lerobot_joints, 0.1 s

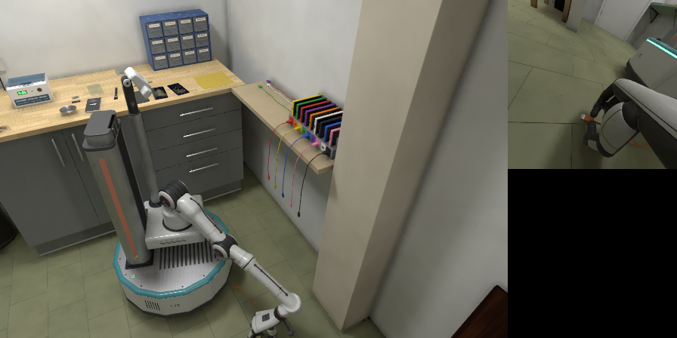R joints 44 116 2 -65 115 116, 399 -506 32, -7 -13 -99, -98 17 5, 1, tips 24 50 155, 26 82 157, 9 63 90, -14 60 80, -31 59 72. Torso joints 36. Base. Camera 241 -1273 1728, 13 78 -61, 98 -18 -1
{"j1.pos": 43.9, "j2.pos": 115.9, "j3.pos": 1.5, "j4.pos": -65.0, "j5.pos": 114.8, "j6.pos": 116.1, "grip.pos": 1, "thumb_x.pos": 24.4, "thumb_y.pos": 50.4, "thumb_z.pos": 154.8, "index_x.pos": 26.2, "index_y.pos": 81.6, "index_z.pos": 156.9, "middle_x.pos": 9.4, "middle_y.pos": 63.5, "middle_z.pos": 89.5, "ring_x.pos": -14.1, "ring_y.pos": 60.3, "ring_z.pos": 79.9, "little_x.pos": -31.2, "little_y.pos": 59.2, "little_z.pos": 71.9, "t1.pos": 35.6, "forward.pos": 0.0, "left.pos": 0.0, "turn_left.pos": 0.0}

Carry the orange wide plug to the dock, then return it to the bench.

{"j1.pos": 43.9, "j2.pos": 114.8, "j3.pos": 4.0, "j4.pos": -64.1, "j5.pos": 113.0, "j6.pos": 117.6, "grip.pos": 0, "thumb_x.pos": 25.5, "thumb_y.pos": 60.2, "thumb_z.pos": 150.6, "index_x.pos": 27.6, "index_y.pos": 72.7, "index_z.pos": 152.5, "middle_x.pos": 9.4, "middle_y.pos": 63.6, "middle_z.pos": 89.6, "ring_x.pos": -14.2, "ring_y.pos": 59.9, "ring_z.pos": 80.5, "little_x.pos": -30.4, "little_y.pos": 59.0, "little_z.pos": 72.5, "t1.pos": 61.8, "forward.pos": 0.0, "left.pos": -0.2, "turn_left.pos": 0.0}
